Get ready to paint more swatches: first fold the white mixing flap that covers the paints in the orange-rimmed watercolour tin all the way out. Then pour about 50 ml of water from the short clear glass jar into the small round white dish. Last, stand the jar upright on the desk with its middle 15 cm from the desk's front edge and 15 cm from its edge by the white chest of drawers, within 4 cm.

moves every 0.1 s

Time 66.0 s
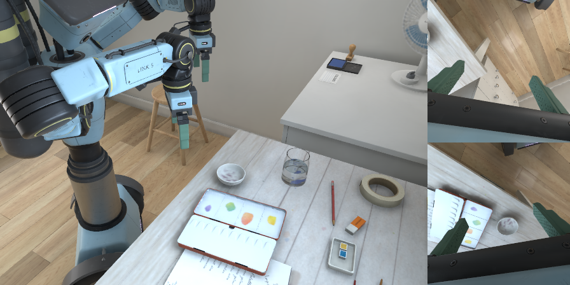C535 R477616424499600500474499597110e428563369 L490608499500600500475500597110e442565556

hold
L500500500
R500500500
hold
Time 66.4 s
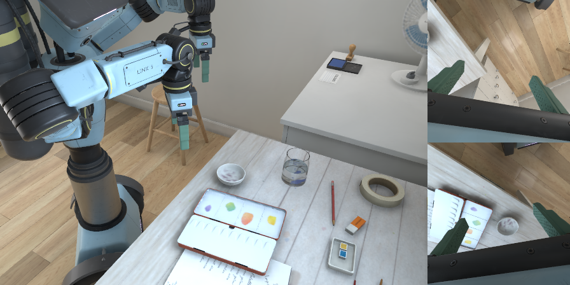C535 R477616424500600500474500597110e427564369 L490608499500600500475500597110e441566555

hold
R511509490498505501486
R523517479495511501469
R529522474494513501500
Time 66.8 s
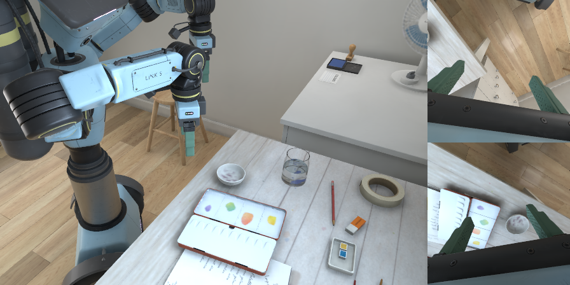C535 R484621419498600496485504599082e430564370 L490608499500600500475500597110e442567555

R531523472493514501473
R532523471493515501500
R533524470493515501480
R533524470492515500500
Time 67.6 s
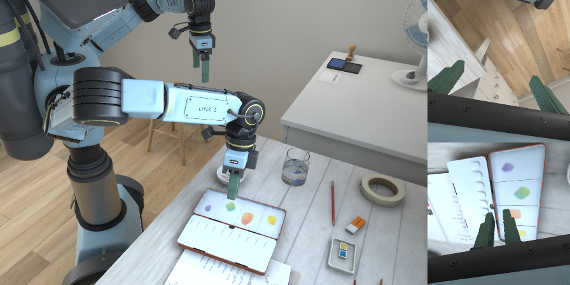C535 R512641393490597477529525592016e449566380 L490608499500600500475500597110e441566555

R524517479494510498500
R514509489496506498500
R505503496499502499500
hold
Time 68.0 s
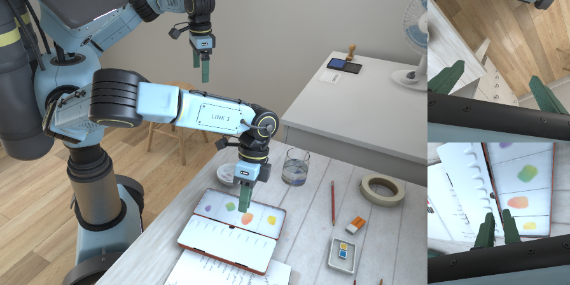C535 R517645389489596474536528589016e455569384 L490608499500600500475500597110e442567555

hold
R502510501
R503521501
R504526500
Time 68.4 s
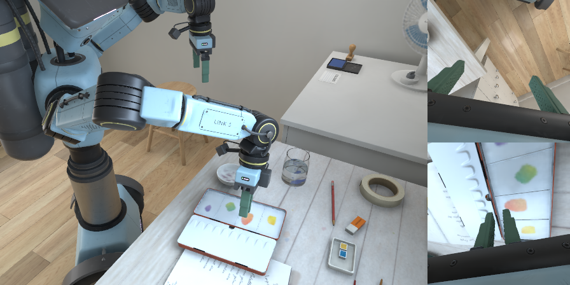C535 R518651389489596474536528589016e457571384 L490608499500600500475500597110e442567555

R504525500
R502519500
R501513500
R500510500
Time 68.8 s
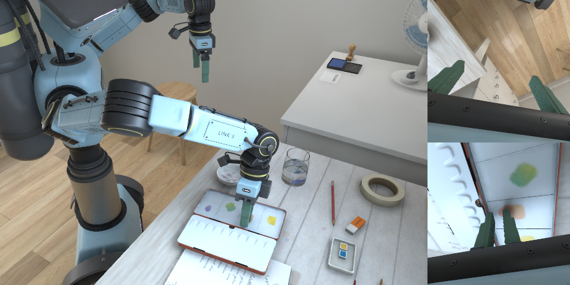C535 R519658389489596474536528589015e460574385 L489608499500600500475500597110e442567555

R500510500
R500511499
R500512499500500500517
R499512497501500500500
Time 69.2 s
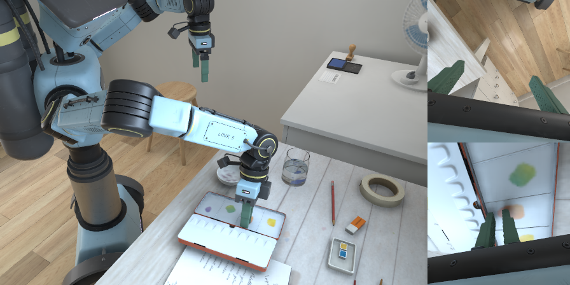C535 R520659389490596474536528589019e461575385 L489608499500600500475500597110e442566555

R499512496502500500500
R498513497501500501500
R498513496498500502509
R498512496493500504500
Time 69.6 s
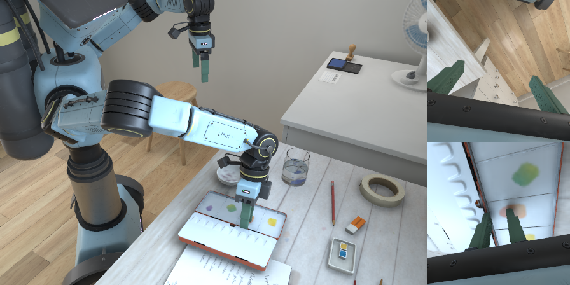C535 R520659389490596473536529589027e461575385 L489608499500600500475500597110e442567556

R498510497489500505494
R498511497495500503500
R498512496504500500500
R497513495508500498500
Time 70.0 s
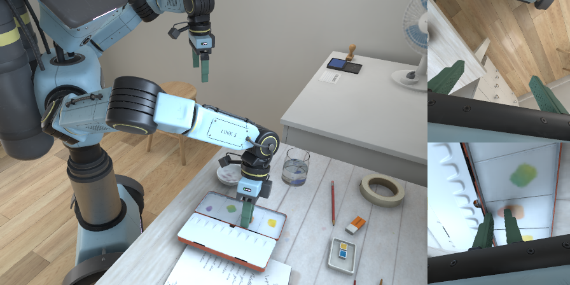C535 R520659389489595472536530588019e462575387 L489608499500600500475500597110e442567555

R497513495506500498511
R497512495503500499500
R497512494501500501513
R497511495495500504500
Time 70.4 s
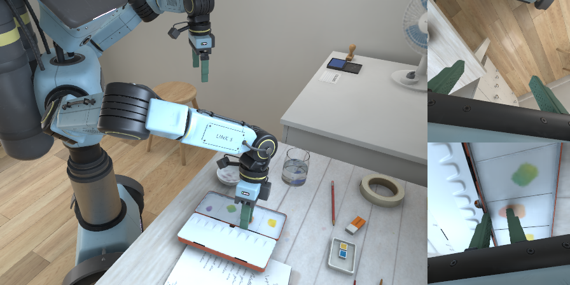C535 R520659389491597476537526589027e460576383 L489608499500600500475500597110e442567556

R498510496488500506510
R498508496484500507500
R498508496484500507514e517505520
R497507495486500506500e514510512
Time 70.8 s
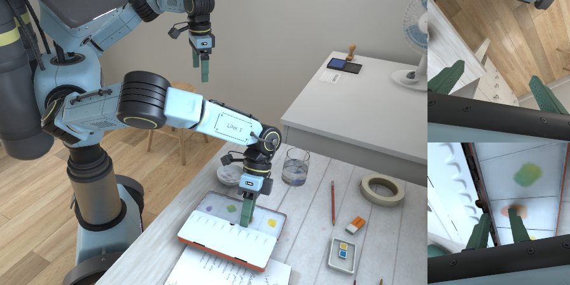C535 R519658388482588455534548581034e466575392 L489608499500600500475500597110e442566555

R497507495488500506518e511511509
R498508496491500505500e510511508
R498508497492500504513e508509506
R497507496493500504500e506508503
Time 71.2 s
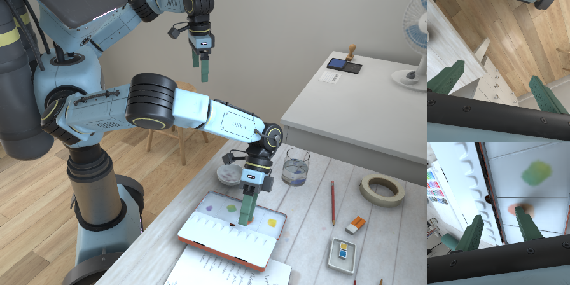C535 R519655387478580443531561573055e469577395 L489608499500600500475500597110e442567555

R498509497495500503500e505508502
hold
R498510496499500502500
hold
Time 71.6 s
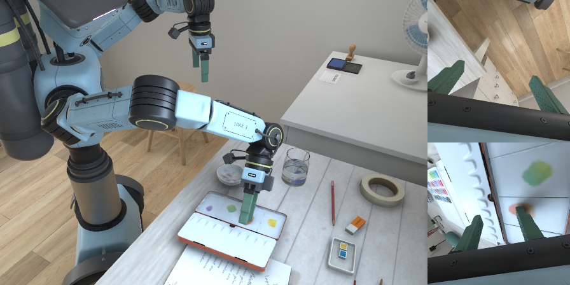C535 R519655387477577441530563572056e470578396 L489608499500600500475500597110e442567555

hold
R498513498502500500490
R499515499504500499480
R498514498505500499500
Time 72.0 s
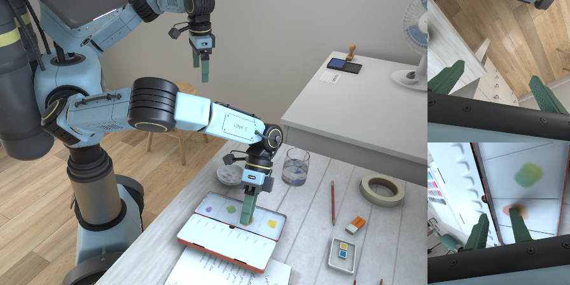C535 R519657388479581445531559574034e470579395 L489608499500600500475500597110e442567555

R498512499507500499493
R499514500509500498500
R499513499511500497496
R499514500513500496500
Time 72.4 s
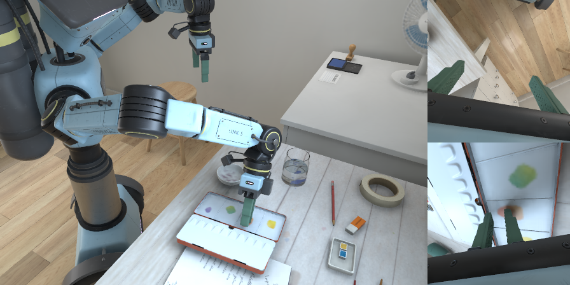C535 R519658389483589458534546582020e466579389 L489608499500600500475500597110e442567555

R499513499514500495500
R499512499509500497500
hold
hold
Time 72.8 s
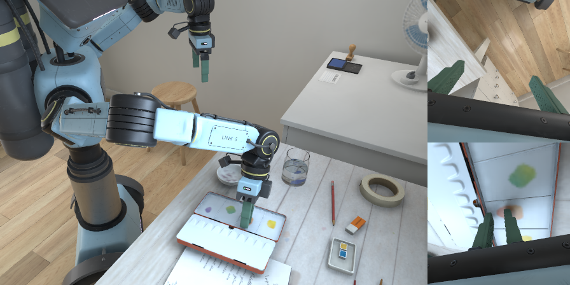C535 R519659389487593467535536586019e462580383 L489608499500600500475500597110e442567555

hold
R499512498505500499507
R498512497508500498516
R498512496507500498500
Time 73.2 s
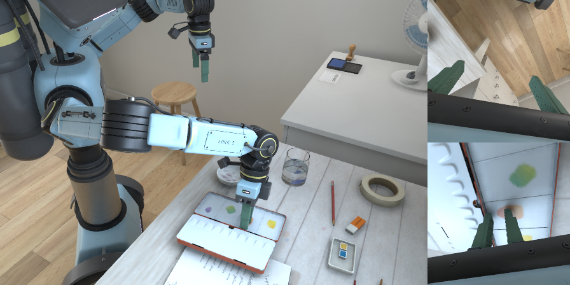C535 R519659388490596474536528589021e460581380 L489608499500600500475500597110e442567555

R498512496505500499500
hold
hold
hold
hold
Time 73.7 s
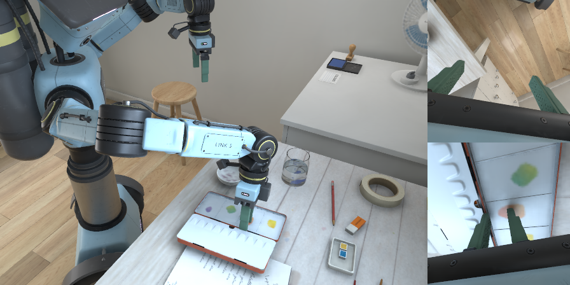C535 R519659388491597477537525590029e458582377 L489608499500600500475500597110e442567555

hold
hold
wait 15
R498511497498500502509
R498511497495500503510
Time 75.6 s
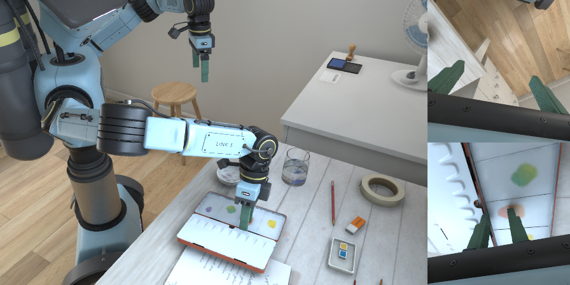C535 R519659388490596475536527589030e459582378 L489608499500600500475500597110e442567555

R498510497492500504500
R498509498490500505500
R498510498492500504500
hold
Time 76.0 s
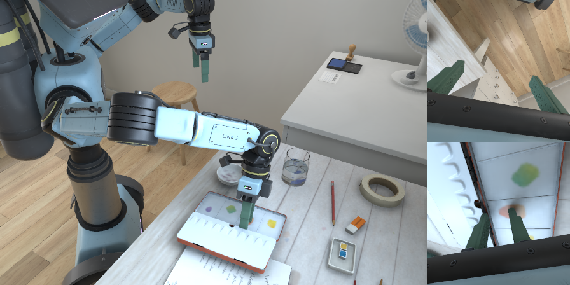C535 R519658388486593465535538586033e462580383 L489608499500600500475500597110e442567555

hold
hold
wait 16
R498513498504500499496
R499514499508500498500
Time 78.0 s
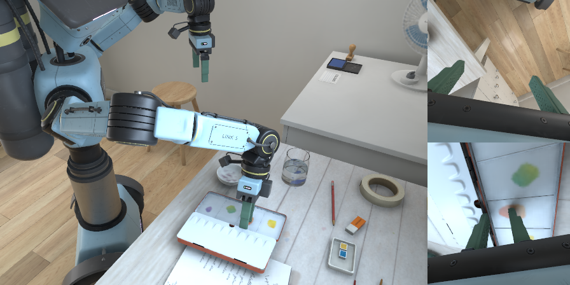C535 R519658388488593467535536587032e462580382 L489608499500600500475500597110e442567555

R499514499508500498500
R498513497506500499509
R498513497504500499500
R497512496501500500511
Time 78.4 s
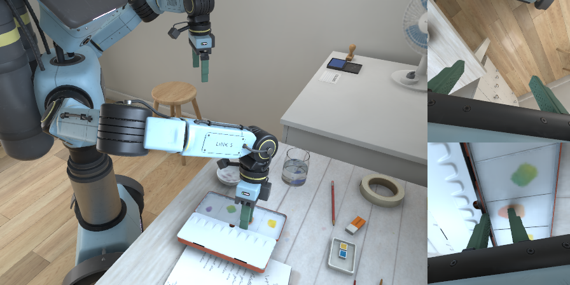C535 R520659389491597477537525590031e458582378 L489608499500600500475500597110e442567555

R497511497495500503500
R497509496489500506510
R498508496486500507500
R498507497485500507513
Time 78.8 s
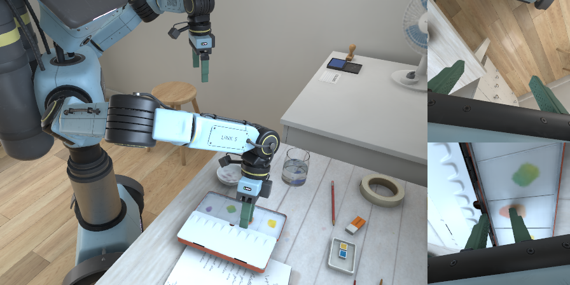C535 R520658388486593465535538586035e463580384 L489608499500600500475500597110e442567555

R497507496487500506500
R497507496489500505516
R497506495490500505500
R497507495492500504520
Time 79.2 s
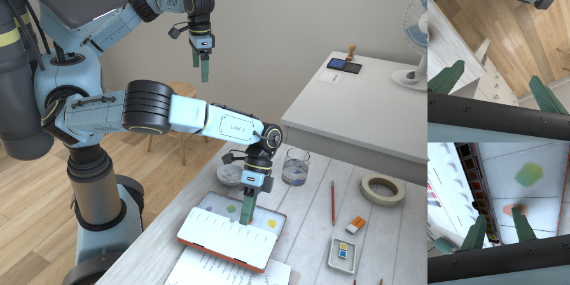C535 R519656388480583448532556577045e468579393 L489608499500600500475500597110e442567555

R496507494495500503500
R496508493497500503500
R497509495
R497510496498500502500
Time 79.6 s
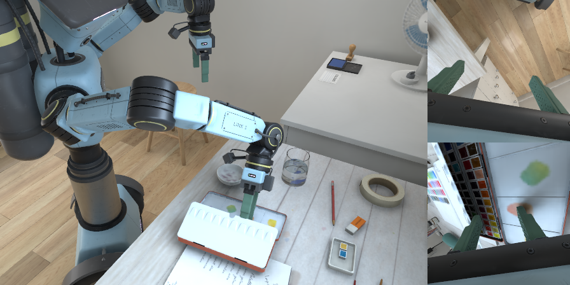C535 R519655387478579443530561573060e469578395 L489608499500600500475500597110e442567555

hold
hold
R497505495
R496500494498500502504
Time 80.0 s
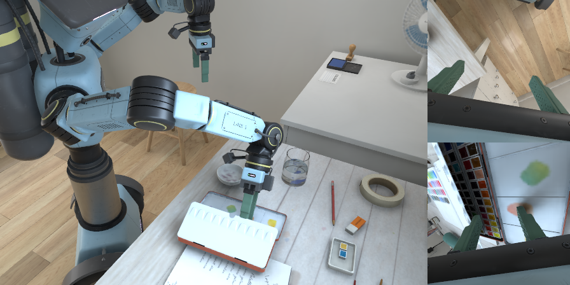C535 R519655387478579443530561573061e469578395 L489608499500600500475500597110e442567555

R496497493502500500500
R496494491506500499484
R494490486500502501500
R491487480490503504470
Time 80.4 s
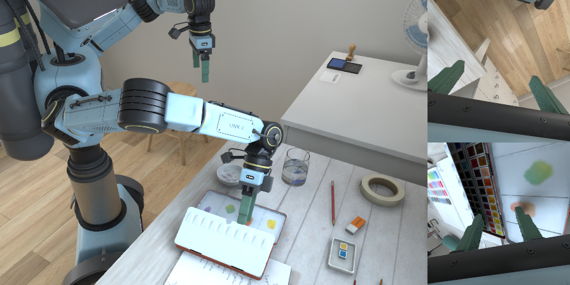C535 R517652383477581446531559575047e466577391 L489608499500600500475500597110e442567555

R490483477487502505500
R489480475488501505490
R489480474490500505500
R489480475491500504500
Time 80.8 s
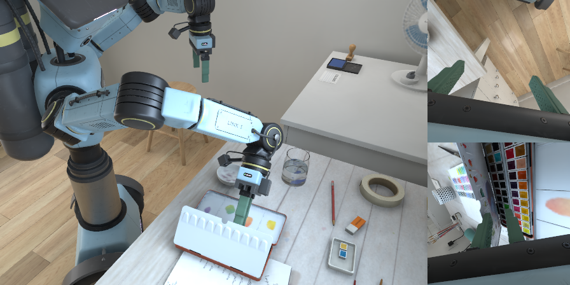C535 R512644372470568433528573562023e464574391 L490608499500600500475500597110e442567555

R492479481
R495479488
R495485489506500498500
R493493486512500495500
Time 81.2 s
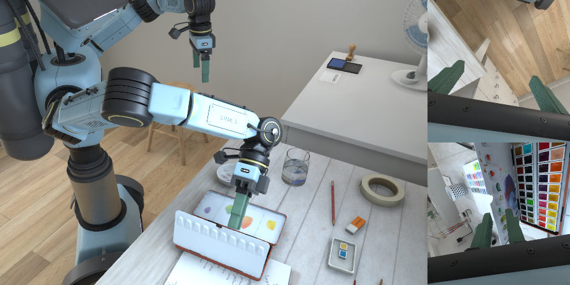C535 R509636365470568433527574562023e459571386 L490608499500600500475500597110e442567555

R493499487515500493500
R494502492517500492503
R495504495516500491500
R495505495516499491500
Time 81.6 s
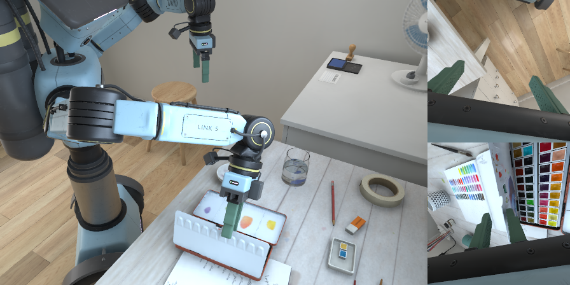C535 R507636361480585452535553578026e447573373 L490608499500600500475500597110e442567555

R495505496516499491500
R494505497516499491500
R493505497516500490500
R492505496516500490500e472529477
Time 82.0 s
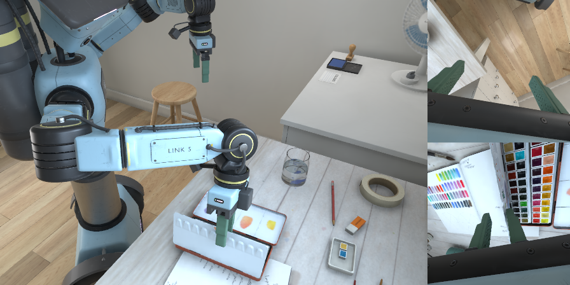C535 R504638360494596474540526588026e434584361 L490608499500600500475500597110e442567555

R492504496514499491500e473518484
R492503497512499491500e472505490
R490502496512500491500e470495494
R488503494513500490500
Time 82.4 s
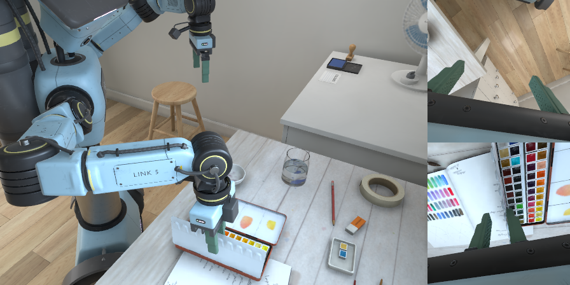C535 R501640359509599495541501591026e421587356 L490608499500600500475500597110e442567555

R486506494514501489500
R485508493514501488500
R484510492514501488503
R483512492514501488500
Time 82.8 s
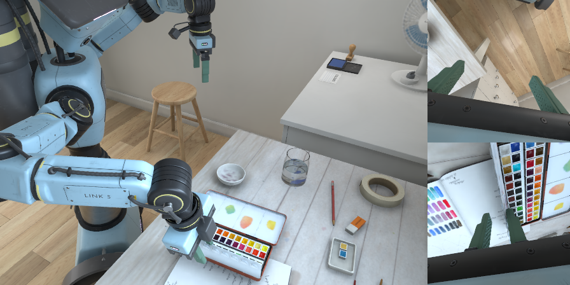C535 R494643356527595516539474588029e405586355 L490608499500600500475500597110e442567555

R485515491513502489506
R488517491511502492500
R490518490509501494505
R491516490507501495500
